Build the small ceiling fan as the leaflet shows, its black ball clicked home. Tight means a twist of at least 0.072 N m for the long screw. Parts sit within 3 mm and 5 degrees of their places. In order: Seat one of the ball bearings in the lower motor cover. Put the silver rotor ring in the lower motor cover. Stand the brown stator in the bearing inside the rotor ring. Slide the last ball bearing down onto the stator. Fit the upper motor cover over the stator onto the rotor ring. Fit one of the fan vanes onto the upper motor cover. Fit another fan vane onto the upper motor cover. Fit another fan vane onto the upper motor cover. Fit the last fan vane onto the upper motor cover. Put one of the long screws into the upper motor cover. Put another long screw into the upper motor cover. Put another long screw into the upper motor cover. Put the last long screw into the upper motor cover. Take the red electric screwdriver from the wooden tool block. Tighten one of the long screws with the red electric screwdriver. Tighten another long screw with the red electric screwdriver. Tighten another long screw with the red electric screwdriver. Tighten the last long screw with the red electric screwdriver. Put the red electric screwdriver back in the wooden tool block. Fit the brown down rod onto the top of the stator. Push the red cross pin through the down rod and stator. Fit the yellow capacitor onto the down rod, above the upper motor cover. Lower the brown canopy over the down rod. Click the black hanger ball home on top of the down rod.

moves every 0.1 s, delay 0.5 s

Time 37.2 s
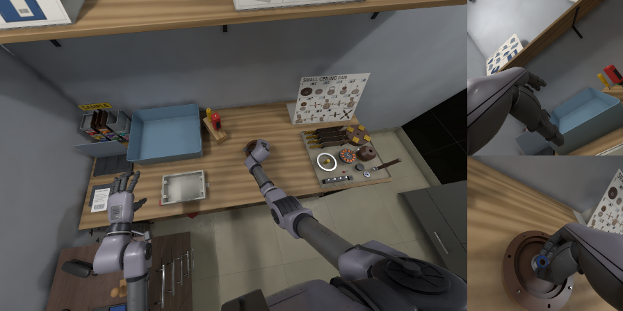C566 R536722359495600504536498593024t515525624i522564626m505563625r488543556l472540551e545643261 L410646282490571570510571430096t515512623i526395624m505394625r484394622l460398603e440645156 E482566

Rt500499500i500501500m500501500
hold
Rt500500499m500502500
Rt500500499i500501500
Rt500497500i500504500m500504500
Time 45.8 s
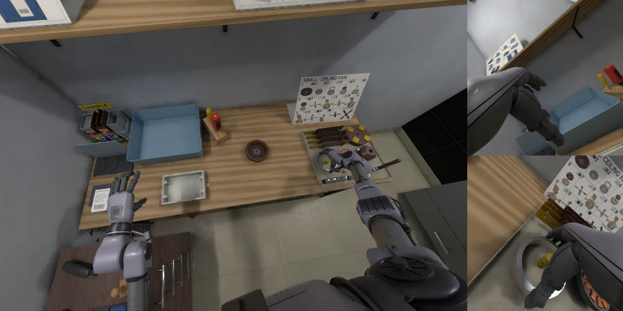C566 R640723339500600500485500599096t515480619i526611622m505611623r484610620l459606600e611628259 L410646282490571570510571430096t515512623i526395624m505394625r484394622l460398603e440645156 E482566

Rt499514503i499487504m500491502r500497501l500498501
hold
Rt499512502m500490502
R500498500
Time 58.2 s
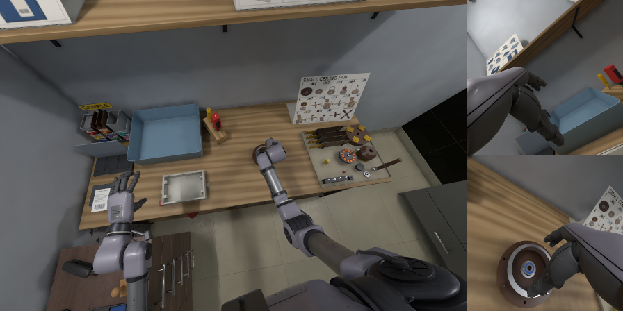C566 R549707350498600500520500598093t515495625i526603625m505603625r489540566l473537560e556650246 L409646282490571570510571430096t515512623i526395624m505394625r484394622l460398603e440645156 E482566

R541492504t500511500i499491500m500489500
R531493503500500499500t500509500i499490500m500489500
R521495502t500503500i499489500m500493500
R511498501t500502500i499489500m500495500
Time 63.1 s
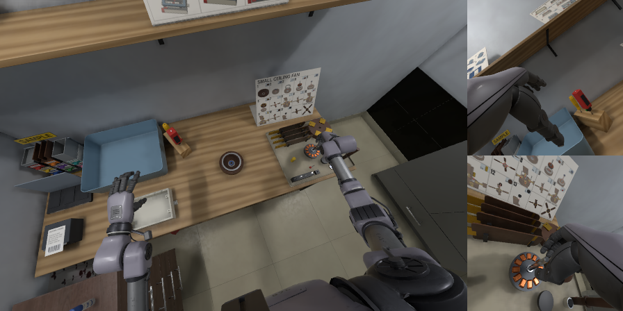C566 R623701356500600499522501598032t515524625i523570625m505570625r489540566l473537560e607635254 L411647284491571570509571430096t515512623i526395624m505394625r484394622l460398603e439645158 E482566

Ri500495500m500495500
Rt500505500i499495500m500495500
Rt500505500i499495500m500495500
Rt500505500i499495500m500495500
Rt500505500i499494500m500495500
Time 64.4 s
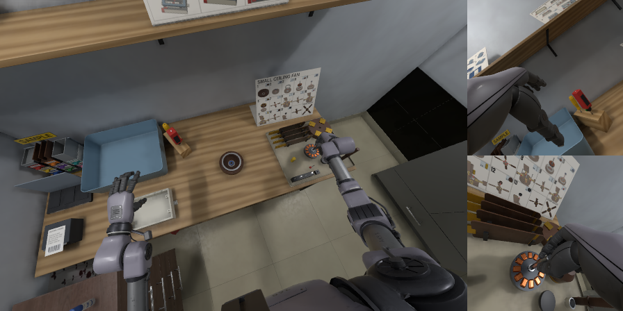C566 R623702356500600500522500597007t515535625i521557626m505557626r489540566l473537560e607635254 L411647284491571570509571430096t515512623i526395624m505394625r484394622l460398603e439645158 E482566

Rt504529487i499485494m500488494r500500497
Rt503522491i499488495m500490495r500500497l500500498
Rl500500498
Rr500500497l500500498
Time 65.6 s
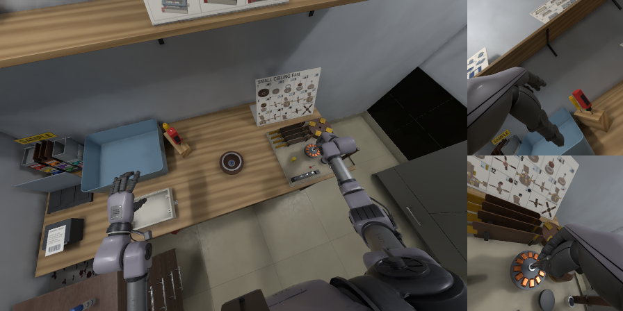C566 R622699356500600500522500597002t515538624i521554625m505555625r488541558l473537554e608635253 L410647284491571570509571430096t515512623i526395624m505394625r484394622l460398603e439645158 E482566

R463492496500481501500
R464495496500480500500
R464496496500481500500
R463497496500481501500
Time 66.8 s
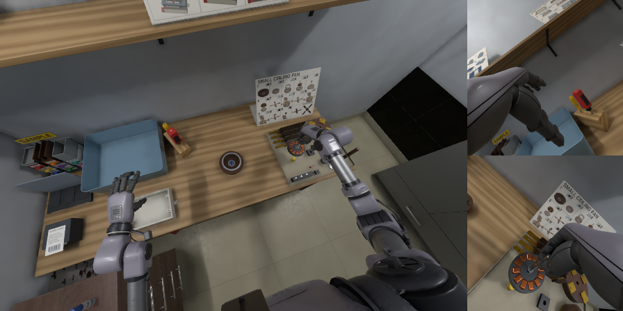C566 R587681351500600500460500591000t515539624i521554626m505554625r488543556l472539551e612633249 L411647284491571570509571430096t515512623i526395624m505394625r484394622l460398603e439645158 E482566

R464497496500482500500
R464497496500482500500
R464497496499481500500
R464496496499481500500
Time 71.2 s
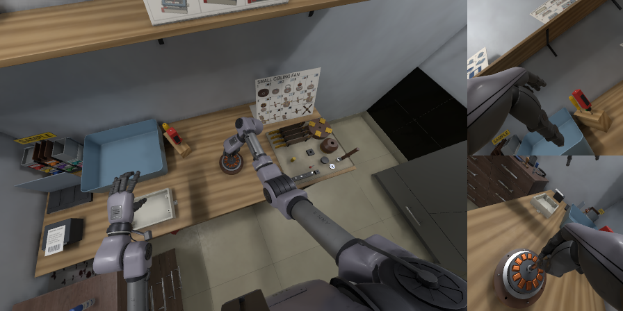C566 R497697339494600498408494461000t516539624i521555626m505554625r488543556l472540551e538632277 L411647284491571570509571430096t515512623i526395624m505394625r484394622l460398603e439645158 E482566

R500498501500500501500
Rt503528487
R500499500
R500500500
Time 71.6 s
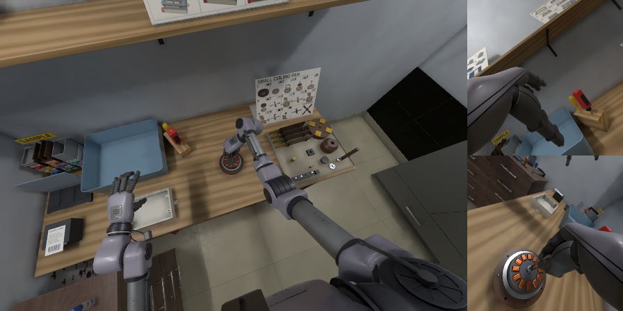C566 R497697339493600498408493461000t516539624i521555626m505554625r488543556l472540551e538632277 L411647284491571570509571430096t515512623i526395624m505394625r484394622l460398603e439645158 E482566

R499502501
R499502502
R500501501
R501502500
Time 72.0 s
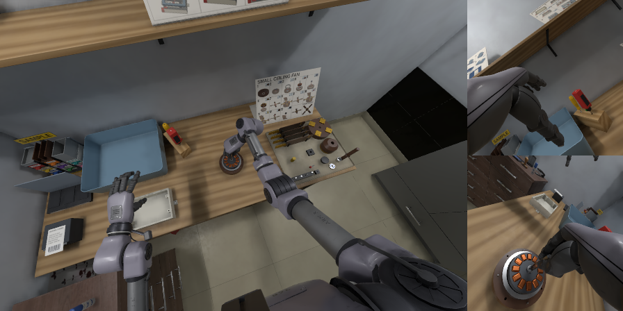C566 R497697339492600498408492461000t516539624i521555626m505554625r488543556l472540551e539632277 L411647284491571570509571430096t515512623i526395624m505394625r484394622l460398603e439645158 E482566

R500497500
hold
hold
R500498501
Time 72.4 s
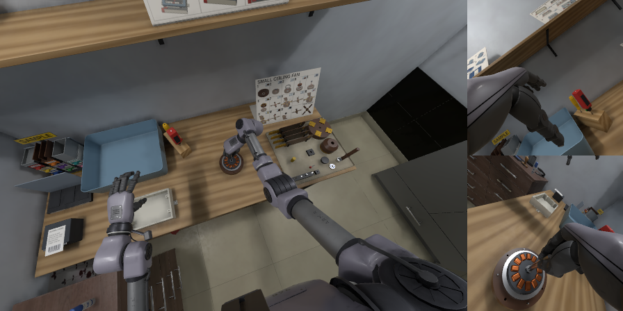C566 R497699339492600498408492461000t516539624i521554626m505554625r488543556l472540551e538632278 L411647284491571570509571430096t515512623i526395624m505394625r484394622l460398603e439645158 E482566

hold
hold
R501494500
R501491500
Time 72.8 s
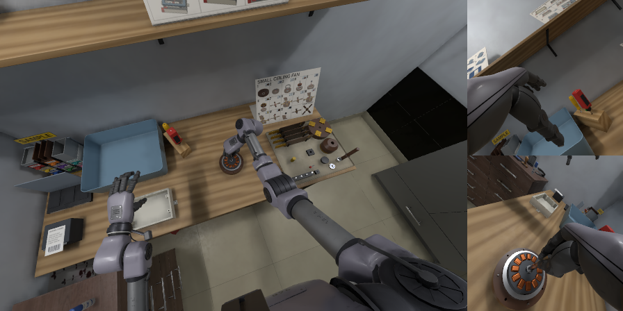C566 R497698339493600498408492461000t515539624i521554626m505554625r488543556l472540551e538632278 L411647284491571570509571430096t515512623i526395624m505394625r484394622l460398603e439645158 E482566

R500492501500499501500
hold
R499496502500500500500
hold
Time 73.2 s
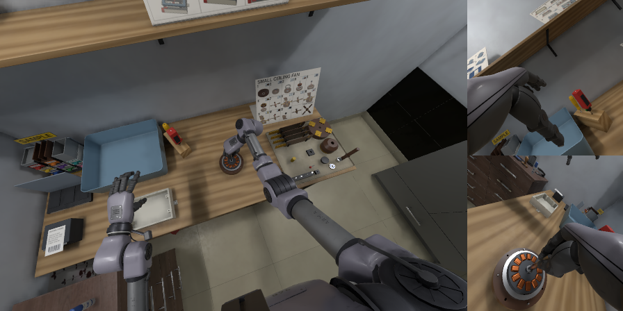C566 R497698339493600498408492461000t515539624i521554626m505554625r488543556l472540551e538632278 L411647284491571570509571430096t515512623i526395624m505394625r484394622l460398603e439645158 E482566

R500497501
R500497501500500501500
R501498501t502528487i499482491
R501498501501499502500
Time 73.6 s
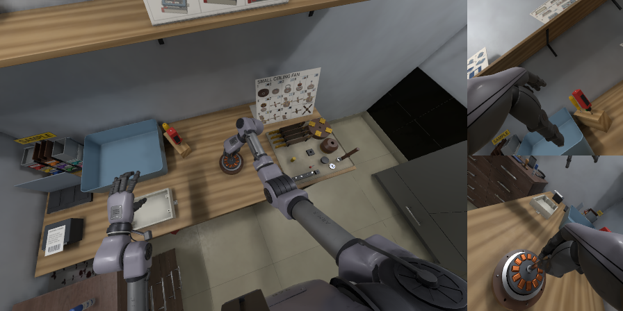C566 R497697339492600498409492460000t516539624i521554626m505554625r488543556l472540551e539632277 L411647284491571570509571430096t515512623i526395624m505394625r484394622l460398603e439645158 E482566

R501498501
R501497501
R501498501500500502500
R501499501
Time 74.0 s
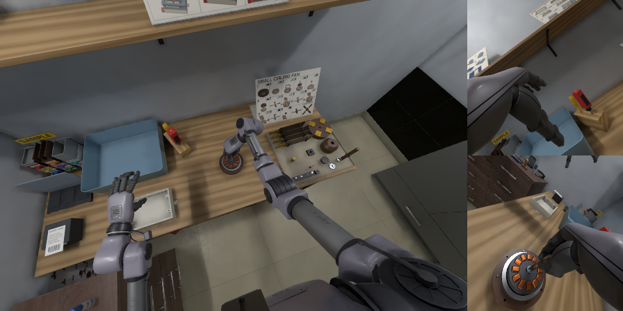C566 R497697339491600498409491461000t516539624i521554626m505554625r488543556l472540551e539632277 L411647284491571570509571430096t515512623i526395624m505394625r484394622l460398603e439645158 E482566

R501501501
R500501501
R499501501
R500503501
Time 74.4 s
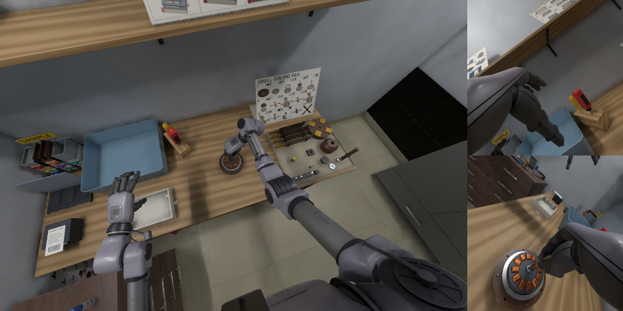C566 R497697339490599499409490460000t515539624i521554625m505554625r488543556l472540551e540633277 L411647284491571570509571430096t515512623i526395624m505394625r484394622l460398603e439645158 E482566

R501497500
hold
hold
Rt505527487
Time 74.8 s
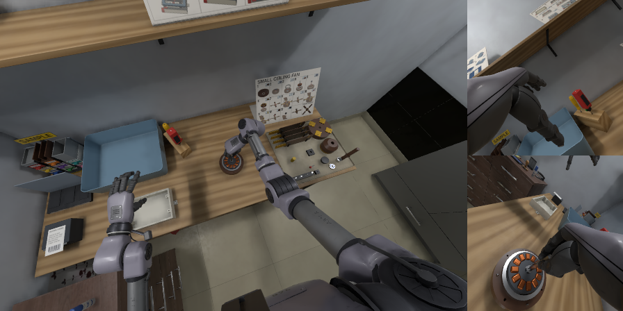C566 R497698339488599499409489460000t514539624i521554625m505554625r488543556l472540551e540633277 L411647284491571570509571430096t515512623i526395624m505394625r484394622l460398603e439645158 E482566

hold
hold
R500494501
R500491501
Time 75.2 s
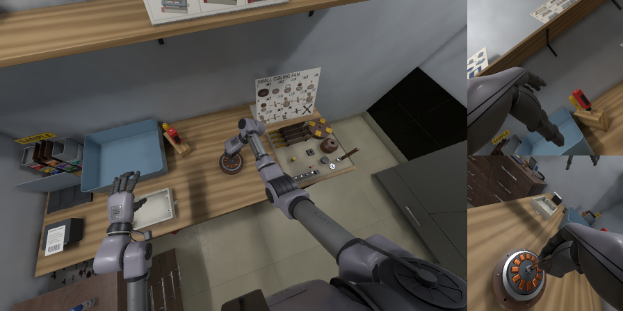C566 R497698339488599499409489460000t514539624i521554625m505554625r488543556l472540551e540633277 L411647284491571570509571430096t515512623i526395624m505394625r484394622l460398603e439645158 E482566

R500491501
hold
hold
hold
R499497502
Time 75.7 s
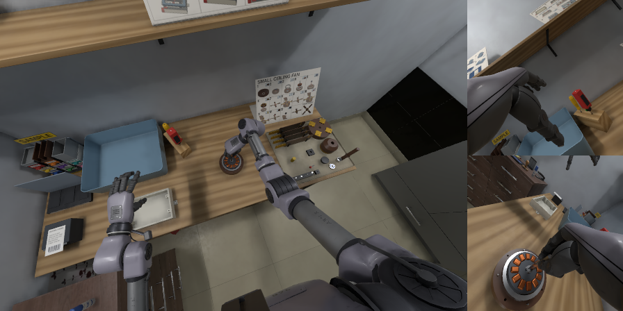C566 R497698339489599499409489460000t515539624i521554625m505554625r488543556l472540551e540633277 L411647284491571570509571430096t515512623i526395624m505394625r484394622l460398603e439645158 E482566

R499498502501501500500
R499498502
R499499501500501499500
R500499501500501499500
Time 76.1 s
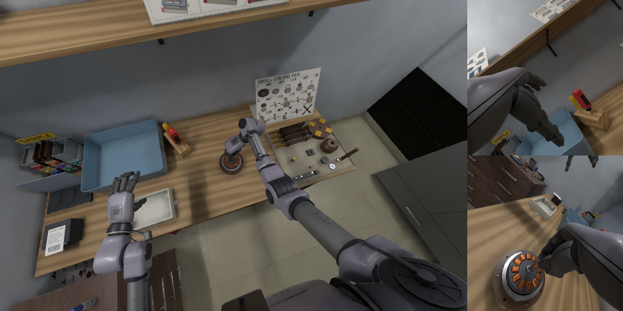C566 R497696339488599499409489460000t515539624i521554625m505554625r488543556l472540551e540633277 L411647284491571570509571430096t515512623i526395624m505394625r484394622l460398603e439645158 E482566

R500500501
R500501501
R500502502
R500501502t504527488m500485490
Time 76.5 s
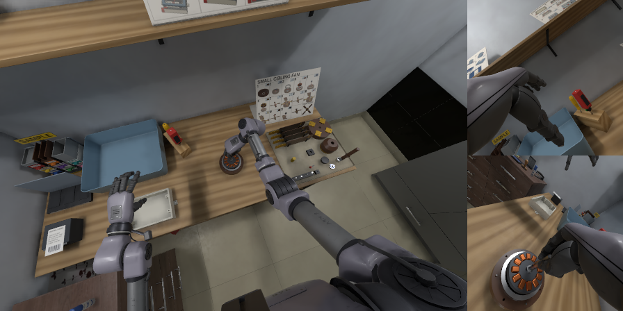C566 R497697339488599499409489460000t515539624i521554625m505554625r488543556l472540551e540633276 L411647284491571570509571430096t515512623i526395624m505394625r484394622l460398603e439645158 E482566

R500502501
R500503500
R501496499
hold
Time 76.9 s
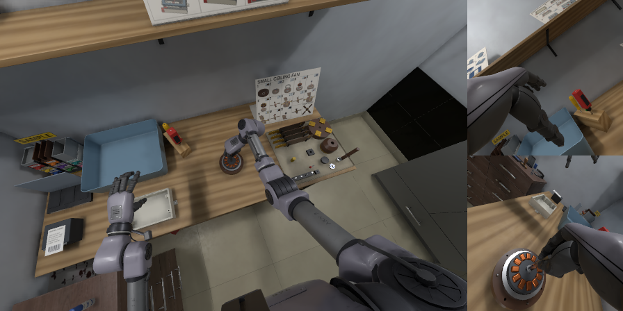C566 R497698339489599499408490461000t515539624i521554625m505554625r488543556l472540551e540633277 L411647284491571570509571430096t515512623i526395624m505394625r484394622l460398603e439645158 E482566

hold
hold
hold
R500498501
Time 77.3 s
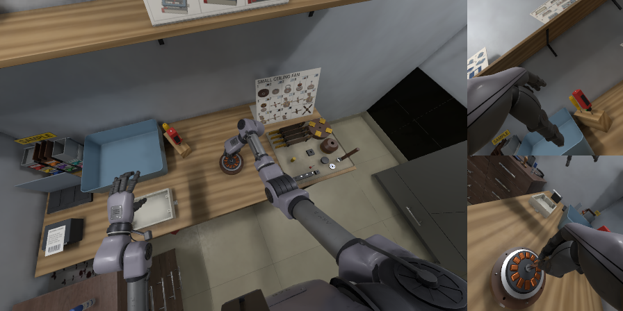C566 R497699340489599500408490461000t515539624i521553625m505554625r488543556l472540551e540632278 L411647284491571570509571430096t515512623i526395624m505394625r484394622l460398603e439645158 E482566

R500497501
R500493500
R500491500
hold
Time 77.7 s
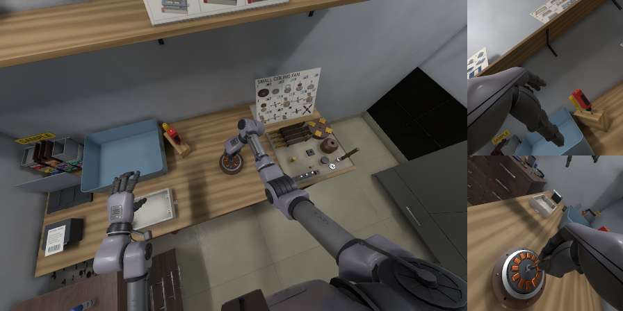C566 R497699339489599499408490461000t515539624i521553625m505554625r488543556l472540551e540633277 L411647284491571570509571430096t515512623i526395624m505394625r484394622l460398603e439645158 E482566

hold
hold
hold
R499497501501499500500
hold
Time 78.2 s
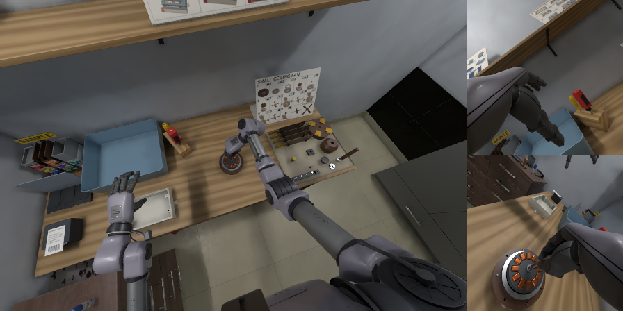C566 R497697339489599500408490461000t515539624i521553625m505554625r488543556l472540551e540634276 L411647284491571570509571430096t515512623i526395624m505394625r484394622l460398603e439645158 E482566

R499497501501499500500
R500497501501499500500
R500497501501499500500
R499497500501499500500
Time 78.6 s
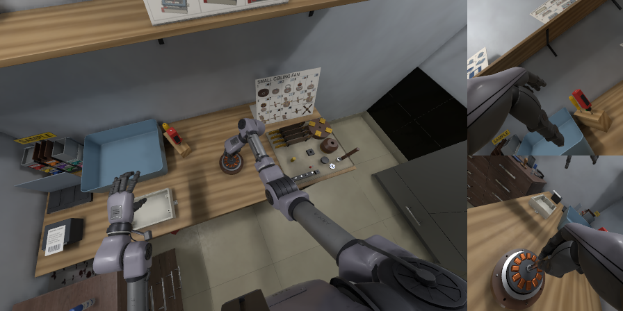C566 R497697339489599500408490461000t515538624i521553625m505554625r488543556l472540551e540634276 L411647284491571570509571430096t515512623i526395624m505394625r484394622l460398603e439645158 E482566

R499497500501498500500
R500498501i499484493m500485490
R500500502
R500501501
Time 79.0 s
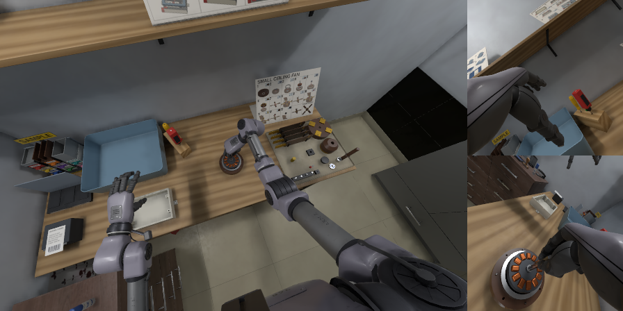C566 R497697339490599501409491459000t515538624i521553625m505554625r488543556l472540551e540634276 L411647284491571570509571430096t515512623i526395624m505394625r484394622l460398603e439645158 E482566

R500501501
R500502501
R500496501
hold
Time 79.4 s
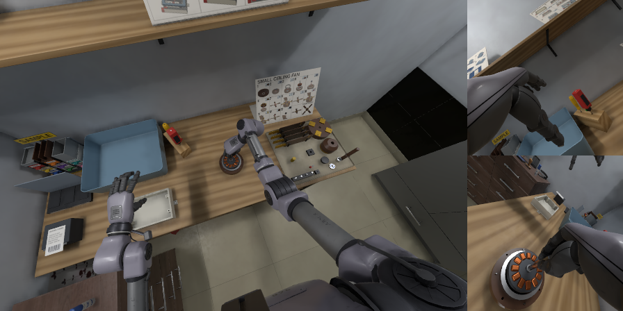C566 R497697339490599502410491458000t515539624i521554625m505554625r488543556l472540551e539634276 L411647284491571570509571430096t515512623i526395624m505394625r484394622l460398603e439645158 E482566

hold
hold
hold
hold
